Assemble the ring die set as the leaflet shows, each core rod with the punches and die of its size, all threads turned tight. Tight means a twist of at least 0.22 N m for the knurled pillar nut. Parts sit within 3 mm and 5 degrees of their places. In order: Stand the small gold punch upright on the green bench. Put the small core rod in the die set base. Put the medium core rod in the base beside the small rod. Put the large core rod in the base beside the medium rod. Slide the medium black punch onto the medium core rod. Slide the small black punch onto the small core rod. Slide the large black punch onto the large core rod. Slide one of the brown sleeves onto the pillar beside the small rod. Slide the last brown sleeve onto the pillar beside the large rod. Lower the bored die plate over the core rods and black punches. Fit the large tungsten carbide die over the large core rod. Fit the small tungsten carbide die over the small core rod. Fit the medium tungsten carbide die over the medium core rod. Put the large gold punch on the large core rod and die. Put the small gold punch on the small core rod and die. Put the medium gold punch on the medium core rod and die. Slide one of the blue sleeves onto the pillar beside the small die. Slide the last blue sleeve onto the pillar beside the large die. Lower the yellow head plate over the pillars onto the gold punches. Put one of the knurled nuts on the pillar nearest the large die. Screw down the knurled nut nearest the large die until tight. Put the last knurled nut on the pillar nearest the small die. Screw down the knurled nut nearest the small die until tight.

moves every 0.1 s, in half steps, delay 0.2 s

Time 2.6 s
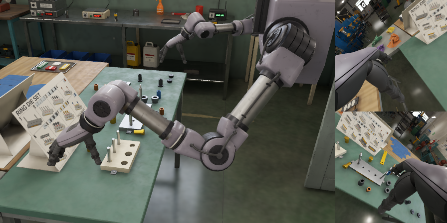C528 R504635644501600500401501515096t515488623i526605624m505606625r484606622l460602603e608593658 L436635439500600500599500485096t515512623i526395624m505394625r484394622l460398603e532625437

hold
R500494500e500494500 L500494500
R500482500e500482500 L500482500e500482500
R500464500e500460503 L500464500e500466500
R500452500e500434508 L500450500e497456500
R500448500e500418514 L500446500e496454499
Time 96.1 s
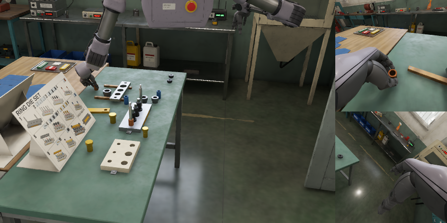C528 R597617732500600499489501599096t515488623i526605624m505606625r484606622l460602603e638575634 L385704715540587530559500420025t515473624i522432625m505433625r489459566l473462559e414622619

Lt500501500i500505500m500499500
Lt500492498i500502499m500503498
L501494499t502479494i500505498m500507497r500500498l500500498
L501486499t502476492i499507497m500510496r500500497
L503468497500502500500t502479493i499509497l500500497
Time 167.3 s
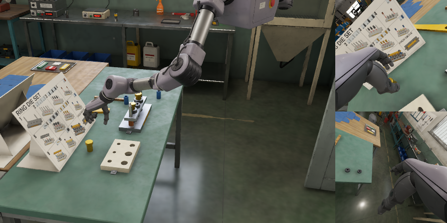C528 R561617775500600499422501563096t515488623i526605624m505606625r484606622l460602603e659575734 L419681564500600500597500476052t515487624i523420625m505420625r489460566l473462559e513602528

L481542471499494501500
L492526489499498501500
hold
hold
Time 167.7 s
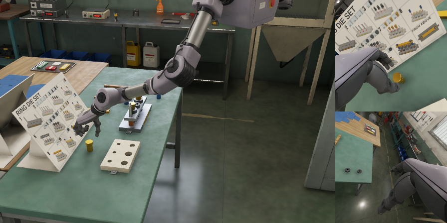C528 R561617775500600499422501563096t515488623i526605624m505606625r484606622l460602603e659575734 L412690554500600500599500485052t515487624i523420625m505420625r489460566l473462559e509607535

L500500500
hold
hold
L497520500t500496500i500503500m500504500
L497538500t500495500i500505500m500505500
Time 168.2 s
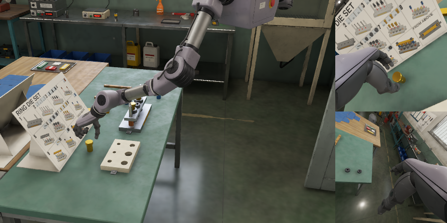C528 R561617775500600499422501563096t515488623i526605624m505606625r484606622l460602603e659575734 L412691554500600500599500485052t515487624i523420625m505420625r489460566l473462559e508608536

L499542501t500495500m500505500
L500530500t500496500i500504500m500505500
L501516499t500496500i500504500m500505500
L500506500t500496500i500504500m500505500
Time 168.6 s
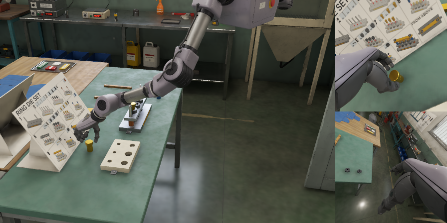C528 R561617775500600499422501563096t515488623i526605624m505606625r484606622l460602603e659575734 L412697554500600500599500485043t515483624i523424625m505424625r489460566l473462559e507611542

Lt500496500i500504500m500505500
Lt500496500i500504500m500505500
Lt500496500i500504500m500505500
Lt500499500i500504500m500501499
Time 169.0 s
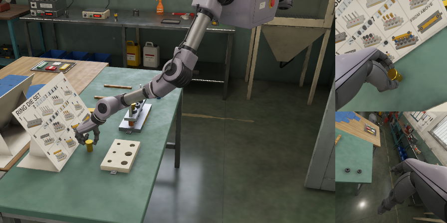C528 R561617775500600499422501563096t515488623i526605624m505606625r484606622l460602603e659575734 L412699554500600500599500485033t515478624i523429625m505431625r489460566l473462559e507612544

Lt500501500i500504500m500500499
Lt501494499i500502500m500505499
L501494501t502481495i500506498m500510497r500500498l500500498
L501486501t502477494i499508497m500511496r500500497
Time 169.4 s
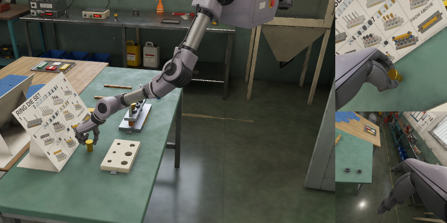C528 R561617775500600499422501563096t515488623i526605624m505606625r484606622l460602603e659575734 L412699554500600500599500485030t515478624i522432625m505432625r489460566l473462559e507612544

L501468504l500500497
L504450510500502500500i499509498m500512496r500500497
L518434530500508500500r500500497l500500498
L532428550500514500500t502477493i499511497m500513495l500500498
